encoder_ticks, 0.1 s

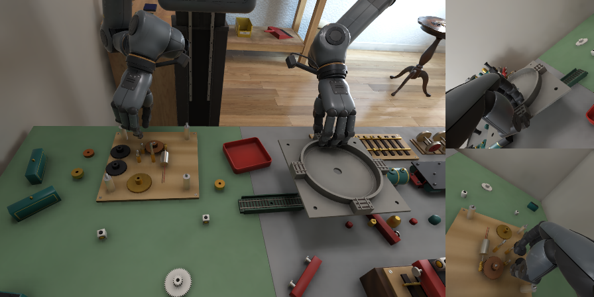R joints -14 16 -32 132 -26 -93 56, 412 -199 88, 0 0 -100, 86 -50 0, 10, tips 17 28 123, 25 65 125, 6 44 75, -13 40 67. L joints 44 88 -82 131 -2 -47 99, 519 227 124, 25 -1 -97, -97 7 -25, 20, tips 16 -26 123, 25 -62 125, 6 -62 124, -14 -67 121. Torso joints 686. Base. Camera 903 -113 510, -68 18 -71, 17 98 9
1887,2225,1689,3555,1753,990,2680,10,17,28,123,25,65,125,6,44,75,-13,40,67,2546,3048,1113,3536,2024,1517,3179,20,16,-26,123,25,-62,125,6,-62,124,-14,-67,121,686,0,0,2048

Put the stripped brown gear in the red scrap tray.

1931,2178,1642,3488,1666,895,2820,10,17,28,123,25,65,125,6,44,75,-13,40,67,2543,3047,1114,3536,2013,1515,3185,5,21,-64,107,23,-39,115,6,-48,118,-13,-60,119,687,0,0,2048
